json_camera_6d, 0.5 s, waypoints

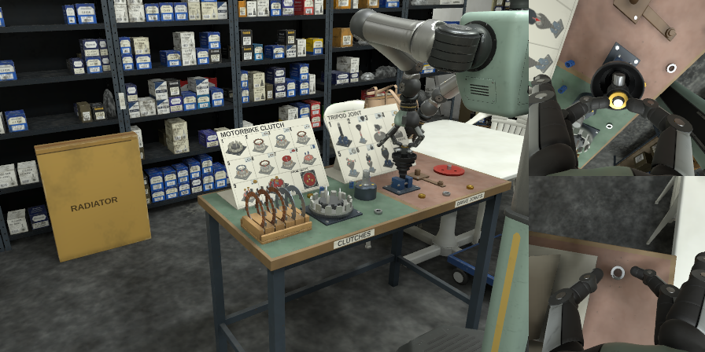R 661 -163 2139, -38 63 68, 72 -26 65, 40, tips 0 -30 145, 23 103 129, 0 28 146, -23 101 131. L 544 -113 1691, 3 94 35, 86 16 -49, 21, tips 0 22 129, 23 -94 137, 0 -17 130, -23 -94 137. Base. Camera 678, -3 -94 -35
{"right": {"position": [0.661, -0.163, 2.139], "rotation": [-0.583, -0.731, 0.354, 0.717, -0.259, 0.647], "gripper": 0.040, "thumb": [0.000, -0.030, 0.145], "index": [0.023, 0.103, 0.129], "middle": [0.000, 0.028, 0.146], "ring": [-0.023, 0.101, 0.131]}, "left": {"position": [0.544, -0.113, 1.691], "rotation": [0.510, -0.319, 0.799, 0.860, 0.155, -0.487], "gripper": 0.021, "thumb": [0.000, 0.022, 0.129], "index": [0.023, -0.094, 0.137], "middle": [0.000, -0.017, 0.130], "ring": [-0.023, -0.094, 0.137]}, "base": [0.000, 0.000, 0.000]}

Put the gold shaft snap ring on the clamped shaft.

{"right": {"position": [0.661, -0.163, 2.139], "rotation": [-0.583, -0.731, 0.354, 0.718, -0.259, 0.647], "gripper": 0.040, "thumb": [0.000, -0.030, 0.145], "index": [0.023, 0.104, 0.129], "middle": [0.000, 0.028, 0.146], "ring": [-0.023, 0.103, 0.129]}, "left": {"position": [0.544, -0.112, 1.692], "rotation": [0.510, -0.318, 0.799, 0.860, 0.156, -0.486], "gripper": 0.028, "thumb": [0.000, 0.025, 0.128], "index": [0.023, -0.098, 0.133], "middle": [0.000, -0.021, 0.130], "ring": [-0.023, -0.098, 0.133]}, "base": [0.000, 0.000, 0.000]}
